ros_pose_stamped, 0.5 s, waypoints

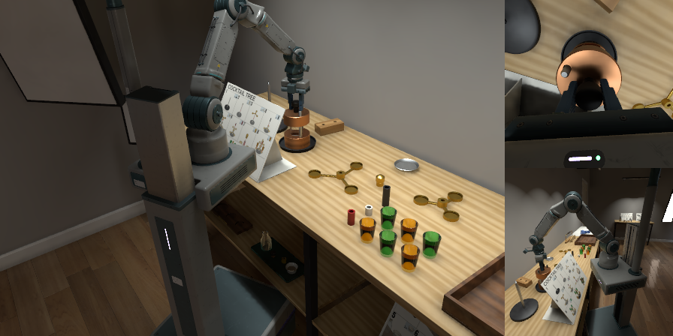R 557 -89 177, -1 0 -100, 2 -100 0, 35. Base. Camera -998 -923 923, 71 50 -50, 53 -84 -8
pose: {position: {x: 0.5569, y: -0.0885, z: 0.1769}, orientation: {x: 1.000, y: 0.010, z: -0.003, w: 0.001}}
gripper: {position: 0.0353}
base: {forward: 0.0000, left: 0.0000, turn_left: 0.000}

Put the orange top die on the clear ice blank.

pose: {position: {x: 0.5569, y: -0.0885, z: 0.1729}, orientation: {x: 1.000, y: 0.010, z: 0.002, w: 0.002}}
gripper: {position: 0.0004}
base: {forward: 0.0003, left: 0.0000, turn_left: 0.001}
